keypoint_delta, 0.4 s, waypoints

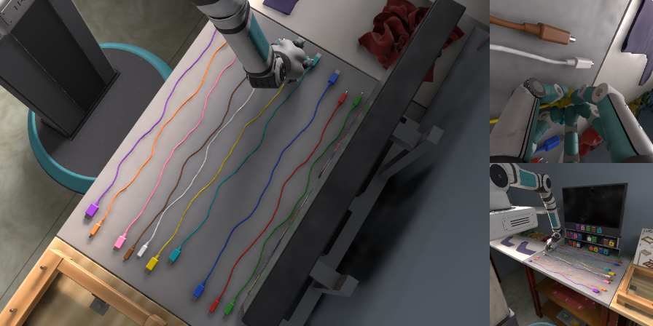R 139 1250 571, 34 79 51, 84 -50 20, 13, tips 0 -21 145, 11 -4 142, 7 9 143, -7 9 142, -19 0 145. Base. Camera 1274, 1 98 22, 100 -1 0

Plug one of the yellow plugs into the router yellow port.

R500500500511493503489506497t500506497i497501498m499498499r502499499l511496495 B500500500
